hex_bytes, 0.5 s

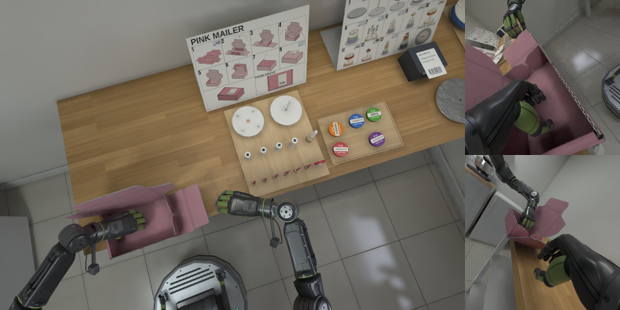R -29 981 37, -56 83 6, -82 -56 11, 22, tips 15 30 124, 21 64 125, 4 69 125, -13 67 122, -28 69 109. L -357 1032 -30, -2 100 0, -94 -2 -35, 45, tips 15 -17 124, 21 -76 126, 4 -77 126, -13 -77 121, -27 -79 109. Base. Camera 1050, 0 97 22, 100 0 0

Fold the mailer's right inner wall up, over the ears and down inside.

7C37D989060D852766C6E8007B58168008188078017CD8018008008008008008007FC7FF8028008008007F9800800800800800800800800800800800800800800800800800800
